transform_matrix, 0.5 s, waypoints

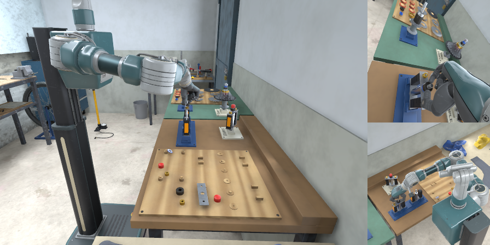R 451 150 115, 0 0 -100, 42 91 -1, 9, tips 18 30 106, 18 63 108, 7 43 69, -10 40 61, -21 40 55. Base. Camera 499 -869 440, -6 92 -38, 100 7 1
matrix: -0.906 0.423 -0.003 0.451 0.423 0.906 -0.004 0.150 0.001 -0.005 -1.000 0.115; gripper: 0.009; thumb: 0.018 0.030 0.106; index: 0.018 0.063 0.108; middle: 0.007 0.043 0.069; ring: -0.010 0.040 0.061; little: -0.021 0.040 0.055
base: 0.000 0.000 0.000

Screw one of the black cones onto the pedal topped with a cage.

matrix: -0.081 0.997 0.003 0.449 0.997 0.081 -0.007 0.149 -0.007 0.002 -1.000 0.114; gripper: 0.000; thumb: 0.018 0.040 0.102; index: 0.020 0.052 0.102; middle: 0.007 0.043 0.063; ring: -0.010 0.041 0.057; little: -0.021 0.041 0.051
